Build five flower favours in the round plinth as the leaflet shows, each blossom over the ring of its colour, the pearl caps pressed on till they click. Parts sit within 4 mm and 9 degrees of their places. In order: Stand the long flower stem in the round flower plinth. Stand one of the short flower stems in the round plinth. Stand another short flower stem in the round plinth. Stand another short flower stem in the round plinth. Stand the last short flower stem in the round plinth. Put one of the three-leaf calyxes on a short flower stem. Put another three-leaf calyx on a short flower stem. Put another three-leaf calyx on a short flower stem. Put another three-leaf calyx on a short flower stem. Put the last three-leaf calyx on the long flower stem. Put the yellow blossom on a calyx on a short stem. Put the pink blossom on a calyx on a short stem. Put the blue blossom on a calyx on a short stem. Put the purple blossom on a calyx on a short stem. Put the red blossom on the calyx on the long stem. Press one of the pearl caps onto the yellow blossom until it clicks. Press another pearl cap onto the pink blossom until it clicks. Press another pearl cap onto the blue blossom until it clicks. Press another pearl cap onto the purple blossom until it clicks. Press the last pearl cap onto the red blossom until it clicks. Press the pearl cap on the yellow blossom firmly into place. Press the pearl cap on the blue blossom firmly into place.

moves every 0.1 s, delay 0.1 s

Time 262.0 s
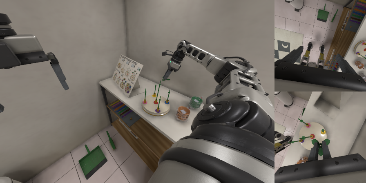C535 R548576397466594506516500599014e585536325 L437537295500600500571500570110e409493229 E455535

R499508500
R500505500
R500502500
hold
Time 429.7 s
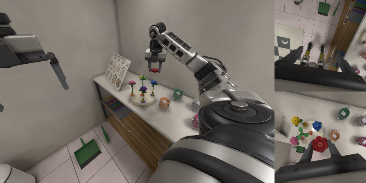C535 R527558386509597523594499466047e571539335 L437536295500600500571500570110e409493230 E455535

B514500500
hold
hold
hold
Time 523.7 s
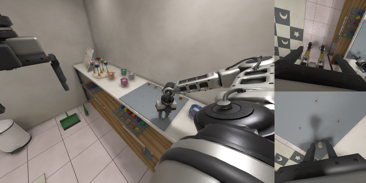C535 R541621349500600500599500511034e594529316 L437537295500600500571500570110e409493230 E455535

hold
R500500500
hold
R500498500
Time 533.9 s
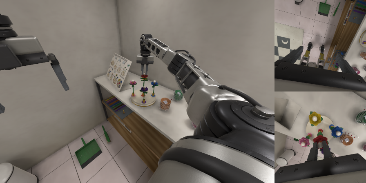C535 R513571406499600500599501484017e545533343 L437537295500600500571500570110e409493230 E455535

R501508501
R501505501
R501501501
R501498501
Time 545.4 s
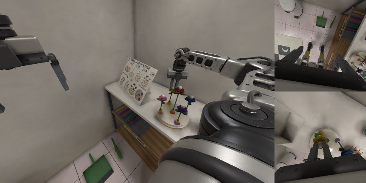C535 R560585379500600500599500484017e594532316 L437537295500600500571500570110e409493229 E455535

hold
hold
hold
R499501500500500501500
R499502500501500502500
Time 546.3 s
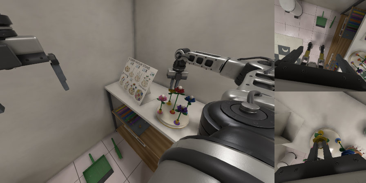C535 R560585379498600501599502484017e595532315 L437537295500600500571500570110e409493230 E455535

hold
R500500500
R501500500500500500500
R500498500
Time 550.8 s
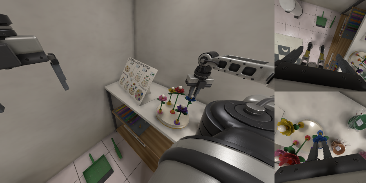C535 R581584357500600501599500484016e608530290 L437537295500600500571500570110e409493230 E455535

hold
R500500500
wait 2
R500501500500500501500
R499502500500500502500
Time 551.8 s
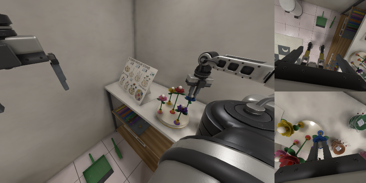C535 R581585357499600500599501484016e608530290 L437537295500600500571500570110e409493230 E455535

hold
hold
hold
R501498500
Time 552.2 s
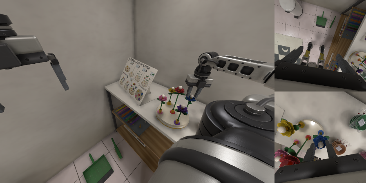C535 R580585357498600500599502485034e608530290 L437537295500600500571500570110e409493230 E455535

R500491500
R500481500
R500468500
R499459500501500500500
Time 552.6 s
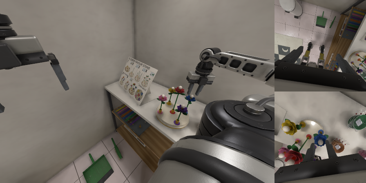C535 R581577357498600500599502484034e608529290 L437537295500600500571500570110e409493229 E455535

R492457497504500499500
R484459494507500499536e500486495
R475465492511500498500
R467471490514500497500
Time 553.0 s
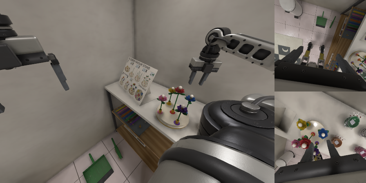C535 R574559355500599511599501485071e608525289 L437537295500600500571500570110e409493230 E455535

R466476489515500497500
R469480489514501497500
R476486492510501498500e499493500
R483492495506500499500e499489498
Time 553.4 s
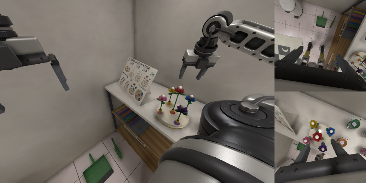C535 R561550351505595531599500484070e608523288 L437537295500600500571500570110e409493230 E455535

R492496498503499500500
hold
R500500500
hold
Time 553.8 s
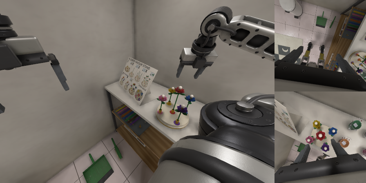C535 R558549350505594534599500485070e607521287 L437537295500600500571500570110e409493230 E455535

hold
hold
hold
hold
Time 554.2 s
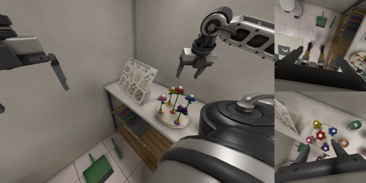C535 R559549350505594534599500485070e607521287 L437537295500600500571500570110e409493230 E455535

hold
hold
hold
hold
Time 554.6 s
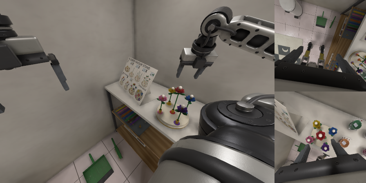C535 R559549350505594534599500485070e607521287 L437537295500600500571500570110e409493230 E455535

done
